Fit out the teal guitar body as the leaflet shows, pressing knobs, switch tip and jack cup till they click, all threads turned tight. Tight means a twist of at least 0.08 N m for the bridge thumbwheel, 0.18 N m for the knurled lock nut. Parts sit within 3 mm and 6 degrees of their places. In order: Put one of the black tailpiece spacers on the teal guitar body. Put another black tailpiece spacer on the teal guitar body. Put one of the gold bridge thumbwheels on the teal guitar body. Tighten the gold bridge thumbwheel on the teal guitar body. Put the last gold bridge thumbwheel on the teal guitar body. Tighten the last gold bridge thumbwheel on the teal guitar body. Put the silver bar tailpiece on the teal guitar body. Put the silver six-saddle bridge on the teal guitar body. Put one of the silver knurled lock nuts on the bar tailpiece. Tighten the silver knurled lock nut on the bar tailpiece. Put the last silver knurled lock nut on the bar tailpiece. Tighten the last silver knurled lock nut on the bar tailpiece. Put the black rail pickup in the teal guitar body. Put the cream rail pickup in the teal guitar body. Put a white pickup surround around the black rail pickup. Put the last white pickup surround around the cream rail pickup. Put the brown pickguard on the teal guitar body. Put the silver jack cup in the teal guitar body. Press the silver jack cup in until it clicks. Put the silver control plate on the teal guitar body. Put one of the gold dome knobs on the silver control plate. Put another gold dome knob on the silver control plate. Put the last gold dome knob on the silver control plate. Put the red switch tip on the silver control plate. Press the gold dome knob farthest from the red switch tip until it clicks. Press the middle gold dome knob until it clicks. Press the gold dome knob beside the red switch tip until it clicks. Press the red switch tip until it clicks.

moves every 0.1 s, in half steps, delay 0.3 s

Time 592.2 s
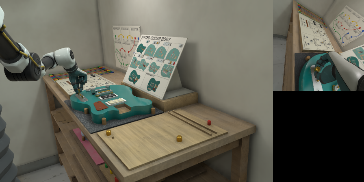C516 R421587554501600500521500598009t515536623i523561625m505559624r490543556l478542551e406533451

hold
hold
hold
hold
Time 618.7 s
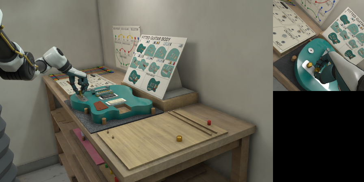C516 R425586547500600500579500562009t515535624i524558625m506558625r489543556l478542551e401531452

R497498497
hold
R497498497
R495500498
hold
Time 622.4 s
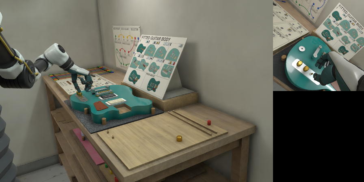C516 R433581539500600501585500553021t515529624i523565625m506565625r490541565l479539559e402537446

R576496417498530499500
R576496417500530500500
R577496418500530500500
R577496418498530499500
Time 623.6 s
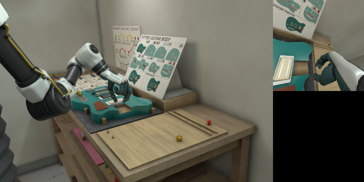C516 R482580489500600500600500491021t515529624i523565625m506565625r490541566l479539559e436553416

R574502421498530499500
R577504420500530500500
R575506419500528500500
R574506421500528500500
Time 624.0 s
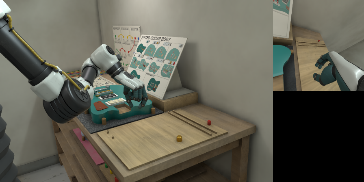C516 R499581472500600500595500470021t515529624i523565625m506565625r490541566l479539559e453549404

R575510419498530499500
R574514421500530500500
R573522423500528500500
R565526432500524500500
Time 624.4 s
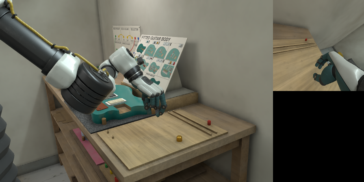C516 R515584455500600500587500451021t515529624i523565625m506565625r490541566l479539559e470537390

R543534451498518499500
R524532471498510499500
R507518488500504500500
hold
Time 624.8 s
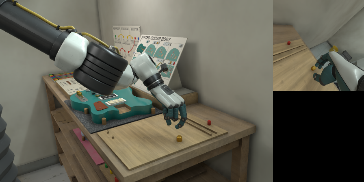C516 R530589440500600500576500435021t515529624i523565625m506565625r490541566l479539559e480524383

R498496499
hold
hold
hold
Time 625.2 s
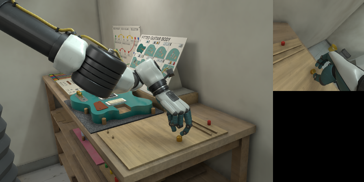C516 R532593438500600500574500433021t515529624i523565625m506565625r490541566l479539559e479526383

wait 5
R497496503
R498496504
hold
hold
hold
R497510501
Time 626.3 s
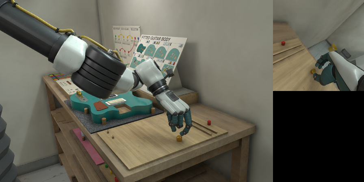C516 R532593438500600500574500433021t515529624i523565625m506565625r490541566l479539559e479526383

R497524501
R498528499
R498524499501500498500
hold
R497502501
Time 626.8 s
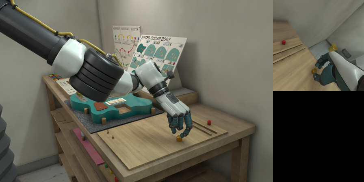C516 R532597438500600500574500433021t515529624i523565625m506565625r490541566l479539559e476530385

hold
hold
R498496499
hold
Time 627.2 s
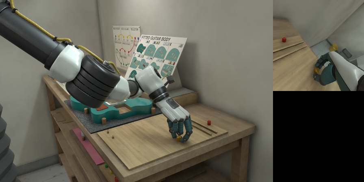C516 R533599438500600500574500433021t515529624i523565625m506565625r490541566l479539559e475532385

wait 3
R496496498t500505500i500496500m500495500
hold
Rt500505500i500496500m500494500
Rt500499500i500496500
Rt500502499i501500500m500498499
Rt501509497i500498499m500496498r500500499
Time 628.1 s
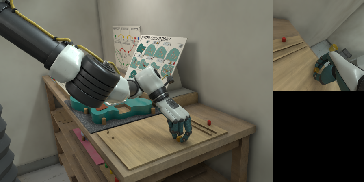C516 R532599438500600500574500433014t515532625i523562625m507561626r490541566l479539559e475532385

Rt502516495i499496498m499494497r500500497l500500498
Rt502518494i498492497m499492496l501500497
Rt501516495r500500497
Rr500500497l501501497
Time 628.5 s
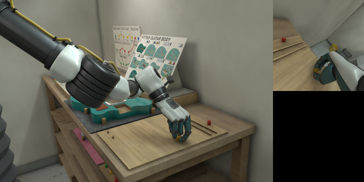C516 R532599438500600500574500433013t515532624i524561625m507560626r490541566l479539559e475532385

hold
Rr500500497l500500498
R497490501r500500497l500500498
R499482502
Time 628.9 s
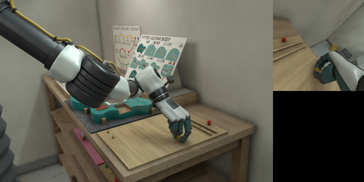C516 R532599438500600500574500433010t516535624i523561625m506559625r490541561l479540555e475532385

R500474500t500515495m500493497r500501497l500501498
R500472500
R497480501
hold
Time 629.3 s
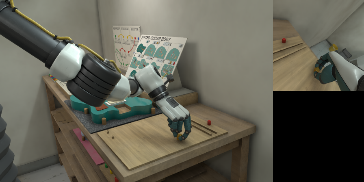C516 R532598438501600500574500433010t516535624i523561625m506559625r490540558l479540553e475531385

Rr499501499l500501499
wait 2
B500498503
B499490511
B498480523
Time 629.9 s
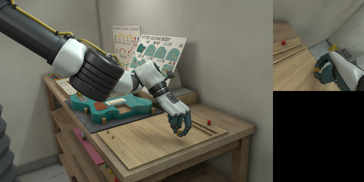C516 R533595438500600500574500433010t515535624i523561625m506559625r490542556l478541551e478528384

B498472533
B498467538
B498466540
B498469537
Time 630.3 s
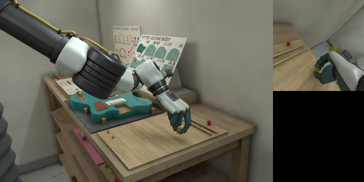C516 R535594445501600500578500437010t515535624i523561625m506559625r490542556l478541551e485528390

B498476528
B499485517
hold
hold
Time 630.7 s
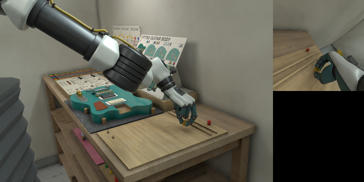C516 R542596461500600500583500445010t515535624i523561625m506559625r490542556l478541551e495528399

Rt499514495i499491497r500501500l500501500
hold
hold
hold
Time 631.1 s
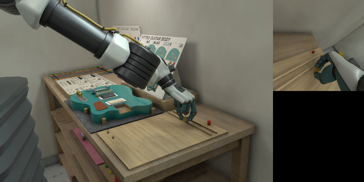C516 R542595466501600500585500447010t515535624i523561625m506559625r490542556l478541551e499528402

hold
hold
Rt502515495i499493498
hold
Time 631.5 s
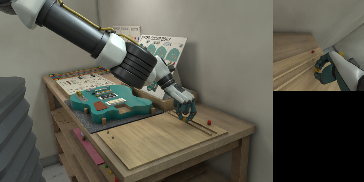C516 R543595466500600500585500447010t514535624i524560625m506560625r490543556l478542551e498528402

hold
R491482505500498500500
R479464513500496500500
R456454526500490500500
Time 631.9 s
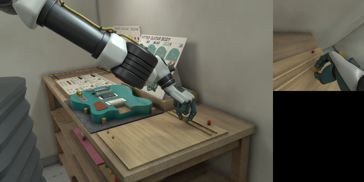C516 R542595466500600500585500447010t514535624i524560625m506560625r490543556l478542551e498528402

R431456542500486500500
R414462556500482500500
R408470560500480500500
R405478563500480500500
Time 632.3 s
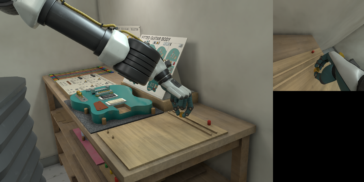C516 R538589469501600500587500450010t514535624i524560625m506560625r490543556l478542551e500526402

R405484563500480500500
R405488561500480500500
R405488561500480500500
R406490559500480500500t502514495i498492497
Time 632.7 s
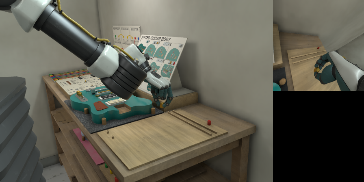C516 R520583480500600501593500463010t514535624i524560625m506560625r490543556l478542551e489538409

R405492561500478500500
R406494559500478500500
R405494561500480500500
R405494561500480500500
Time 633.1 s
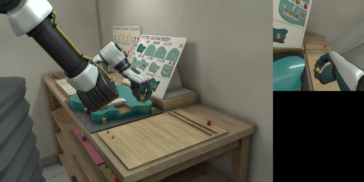C516 R500581493500600500597500477010t514535624i524560625m506560625r490543556l478542551e468549420

R405494561500480500500
R404496560500478500500
R404496558502478501500
R406496559502480501500
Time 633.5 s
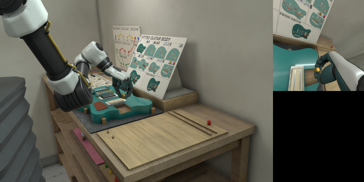C516 R481580506500600500600500491010t514535624i524560625m506559625r490543556l478542551e448552430

R406498559502480501500
R404500558500480500500
R405500557500480500500t502513496m500493497
R406500559502480501500t502509497i499495498m500495498
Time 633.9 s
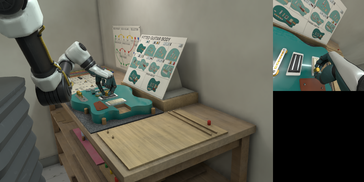C516 R458580521500600500600500509010t514535624i524560625m506559625r490543556l478542551e427548441

R409502558502480501500t502510497i499494498
R423506547502482501500t502512497i498493498m500494498
R439508534502486501500t501514495i498492497m500493497
R465506520t501513496
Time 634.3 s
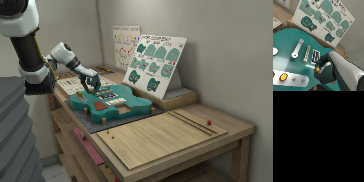C516 R441581532500600499598500521010t515534624i524560625m506559625r490543556l478542551e418542446

R486498507t500510497i499494498m500496498
R499496497500500500500
R500496496
hold
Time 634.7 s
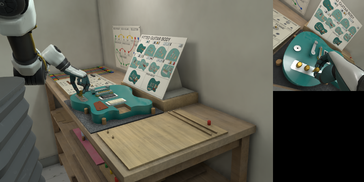C516 R428583540500600500595500531010t516534624i523560625m506559625r490543556l478542551e411536451

hold
hold
hold
hold
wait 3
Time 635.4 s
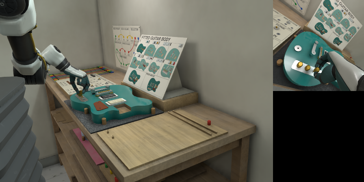C516 R428583540500600500595500531011t515534624i524561625m506559625r490543556l478542551e411536451

R500496496
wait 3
R501504498
R501508498
R501506498
hold
